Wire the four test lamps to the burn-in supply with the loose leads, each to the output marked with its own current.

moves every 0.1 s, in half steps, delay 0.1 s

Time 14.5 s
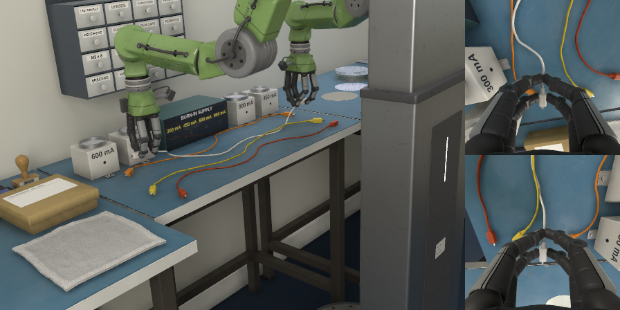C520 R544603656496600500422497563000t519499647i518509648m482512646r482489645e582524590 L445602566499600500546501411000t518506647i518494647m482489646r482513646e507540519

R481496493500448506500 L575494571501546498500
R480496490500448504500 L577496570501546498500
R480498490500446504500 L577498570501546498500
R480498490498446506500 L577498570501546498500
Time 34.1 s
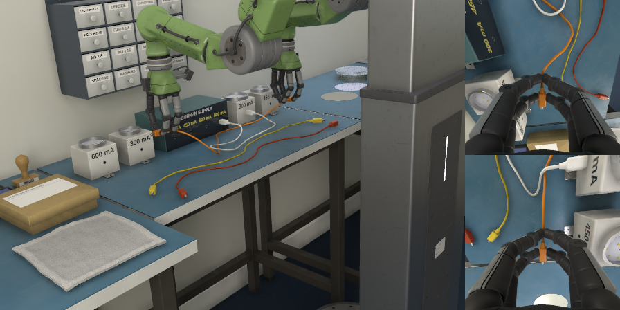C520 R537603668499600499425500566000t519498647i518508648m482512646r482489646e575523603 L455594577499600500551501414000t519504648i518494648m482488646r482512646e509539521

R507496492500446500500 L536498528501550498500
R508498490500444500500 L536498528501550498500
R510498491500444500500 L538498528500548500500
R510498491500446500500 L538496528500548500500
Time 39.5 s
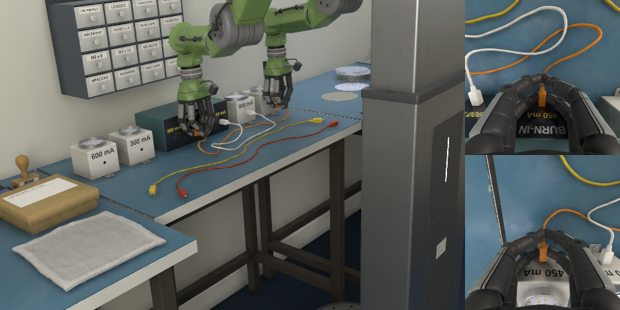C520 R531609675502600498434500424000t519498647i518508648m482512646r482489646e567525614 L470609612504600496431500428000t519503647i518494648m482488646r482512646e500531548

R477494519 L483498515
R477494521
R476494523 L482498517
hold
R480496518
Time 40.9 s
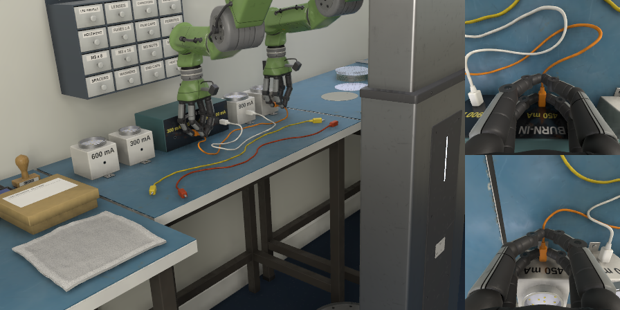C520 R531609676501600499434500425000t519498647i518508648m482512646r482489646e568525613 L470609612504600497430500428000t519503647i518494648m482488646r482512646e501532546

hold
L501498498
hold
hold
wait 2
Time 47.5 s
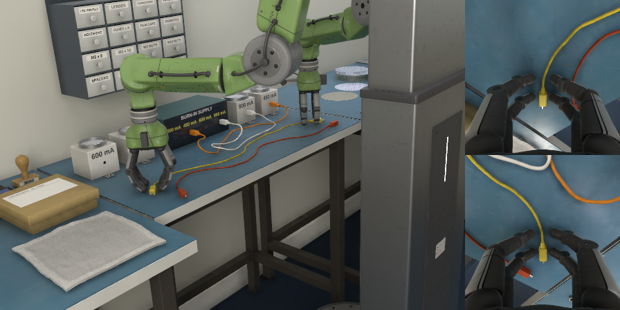C520 R551616648501600500506500600022t519481646i518519646m482519647r482480647e586529584 L447616539500600500600500503022t519519646i518481646m482480647r482519647e518543510

Lr500499500
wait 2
Rt500504500i500495500m500495500r500505500 Lt500496500i500504500m500505500r500495500
hold
Rt500504500m500494500r500505500 L501502498t500496500i500505500m500505500
Rt500504501i500495500m500494500r500505500 Lt500496500i500505500m500505500r500494500
Rt500504500i500495500m500494499r500505500 Lt500496500i500505500m500505500
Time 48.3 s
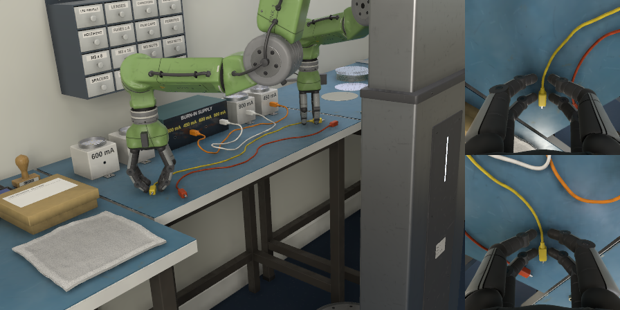C520 R552615648501600500506500600014t519485646i518515646m482516647r482485647e586529584 L448616539500600500600500503014t519515646i518485646m482485647r482518647e518543510

Rt500504500i500495500m500494499r500505500 Lt500496500i500505500m500505500r500494499
Rt500505500i500495500m500498499r500500499 Lt500496500i500505500m500506500r500493499
Rt500505500i500495500r500500499 Lt500495500i500505500m500506500
Rt500505500i500495500 Lt500495500i500505500m500500499r500497499
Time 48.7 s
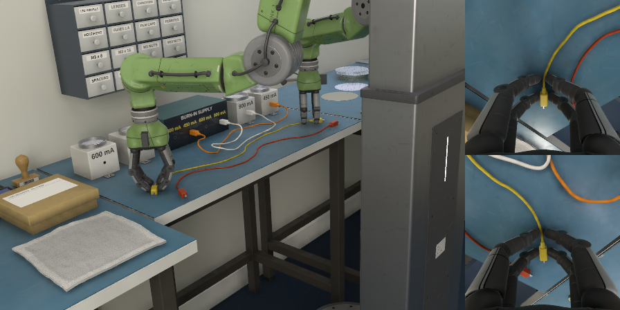C520 R552615648501600500506500600003t519490647i518509647m482515647r482487647e586529584 L448616539500600500600500503003t519510647i518491647m482490647r482518648e518543510

Rt500505500i500495500 Lt500495500i500505500r500497499
Rt500506500i500494500m500499500 Lt500494500i500505500
Rt500506499i500493499 Lt500494499i500506499r500498499
Rt500507499i500492499 Lt500492499i500507499
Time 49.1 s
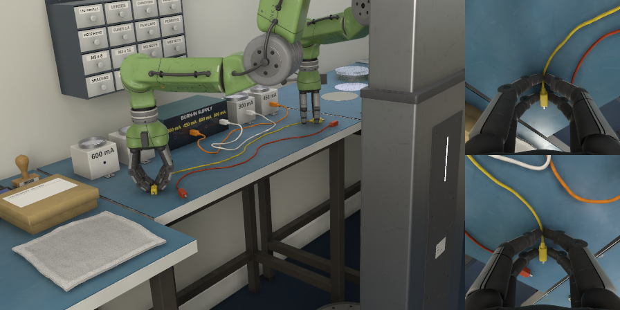C520 R552615648500600500506500600000t519493648i518508648m482515647r482486647e586529584 L448615539500600500600500503000t519508648i518493648m482488647r482517647e518543510

Rt500512494i500484492m500485494r500513495 Lt500492496i500511495m500508497r500491497
Rt500520489i500472484m500473487r500526488 Lt500483491i500523487m500521490r500478491
Rt500527483i500462474m500465479r500534480 Lt500475485i500534477m500532482r500467483
Ri500463475m500466480r500533481 Lt499473484i500536476m500533480r500466481
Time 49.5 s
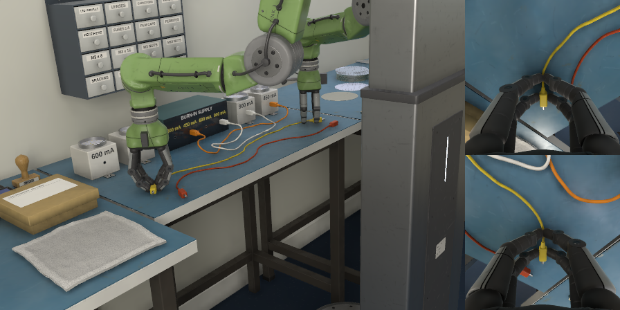C520 R551615649500600501506499600000t519496647i518507648m482513647r482489646e586529584 L447616539500600500600500503000t519506648i518494648m482490646r482514646e518543510

hold
hold
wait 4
Re501512498 Le500498500
hold
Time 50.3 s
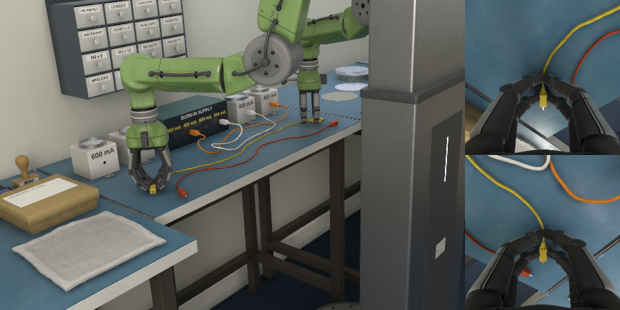C520 R551615649500600500506500600000t519497647i518507648m482513646r482489646e586530583 L447616539500600500600500503000t519506648i518495647m482490646r482514646e518543510

R499498497500498500500e502516494 L500500500e500498500
R496488494500494500500 L500490500500504500500
R489468491500490500500 L500472504499512502500
R480442485500486500500 L501448509499522502500
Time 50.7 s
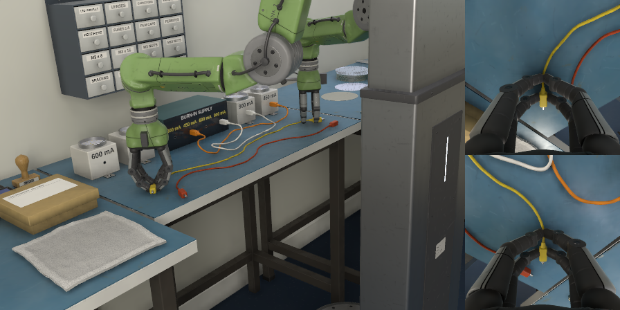C520 R551614648500600500503500600000t519496647i518507648m482513646r482489646e587531582 L447614539500600500600500501000t519506648i518495647m482490646r482514646e518543510

R474426479500480500500 L503440514499530502500
R467422474500476500500 L504452517501538503500
R503498499500500500500 L501498498500500500500
hold
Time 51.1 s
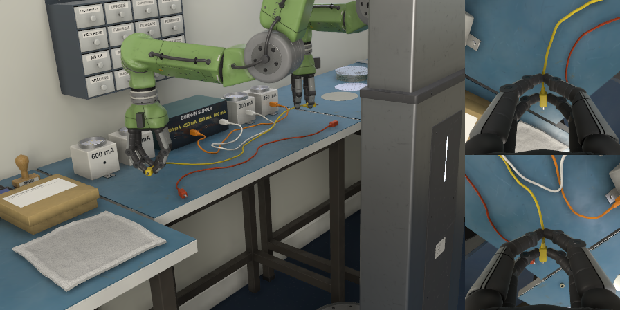C520 R545600644500600502490498599000t519496647i518507648m482513646r482489646e588528580 L448604542498600500598502480000t519506648i518495647m482490646r482514646e519542510

R510520506
hold
hold
hold
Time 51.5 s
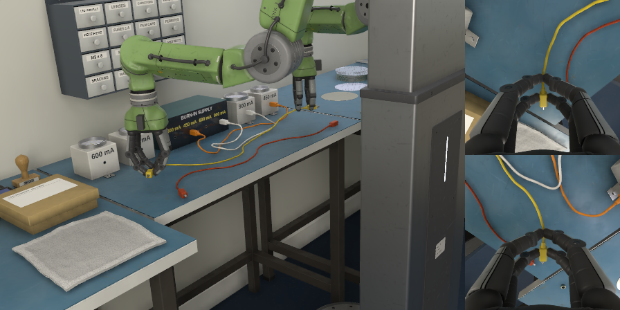C520 R547604646500600501495499600000t519497647i518507648m482513646r482489646e588529580 L447607541499600500599501488000t519506648i518495647m482490646r482514646e519542510

hold
Re501512498 Le500498500
L502500501
R499496497500498500500e501516496 L502498501500502500500e500498500
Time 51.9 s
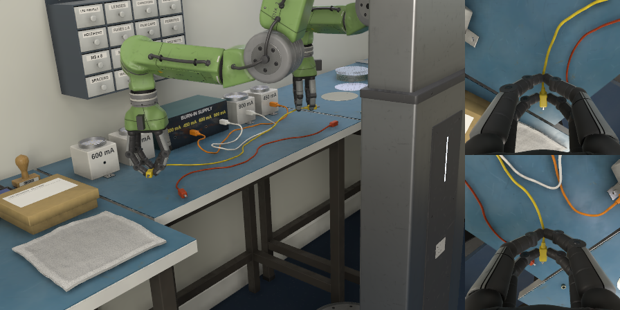C520 R547604645500600501495499600000t519497647i518507648m482513646r482489646e588530580 L447607541499600500599501488000t519506648i518495647m482490646r482514646e519542510

R492486493500492500500 L501494503500508500500e500500500
R481474484500484500500 L504490506499518502500
R466460473500474500500 L501484513501530503500
R453456466500464500500 L502484516501540503500
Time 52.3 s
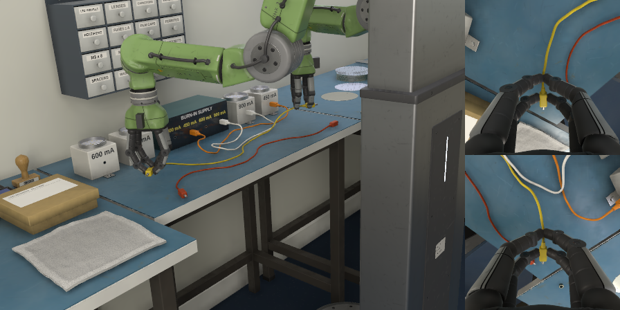C520 R544600643500600501486499599000t519497647i518507648m482513646r482489646e588530580 L447605542498600500598502479000t519506648i518495647m482490646r482514646e519541510

R449466460499454502500 L502488516501546503500
R447480459497448501500 L502492516501548503500
R446492459498446499500 L502494516503548503500
R441498459498446499500 L502496516504548501500
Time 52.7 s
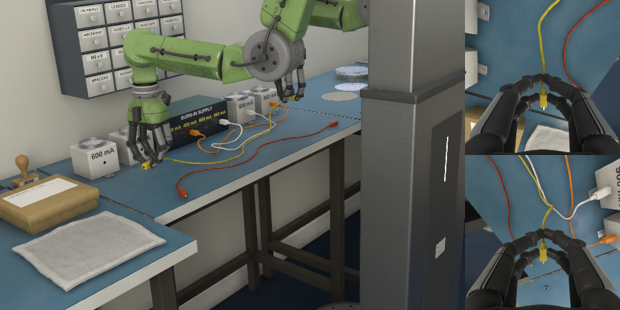C520 R533594635500600501453499588000t519497647i518507648m482513646r482489646e588529581 L447603546496600502585504447000t519506648i518495647m482490646r482514646e519541510

R443498460499446502500 L502498516503548503500
R444498458499446502500 L502498516501550503500
R444498456497446501500 L502498516501550503500
R442498457497446501500 L502496516503548503500
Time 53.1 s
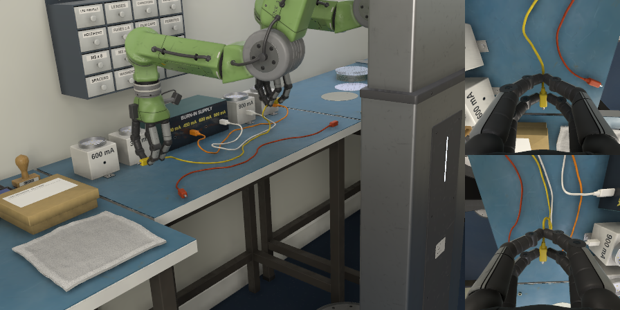C520 R520594626500600501422499563000t519497647i518507648m482513646r482489646e584530583 L448603549496600505560506420000t519506648i518495647m482490646r482514646e518541510

R442498457499448502500 L502498516503548503500
R442498457499448502500 L502498516502548501500
R441498455498446499500 L501498518502548501500
R436496455498446499500 L501496518504548501500
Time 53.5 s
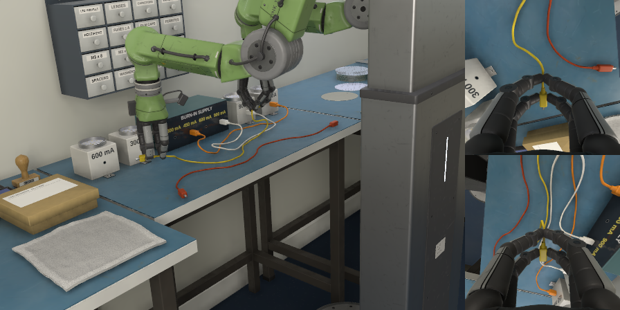C520 R507594617500600500404500528000t519497647i518507648m482513646r482489646e577530586 L448602553496600508528508404000t519506648i518495647m482490646r482514646e517540511

R437496453499446502500 L503498519504550501500
R437496453499446502500 L503498519504550500500
R437496453499446502500 L501496518504548500500
R437498453497446501500 L501496518504548501500
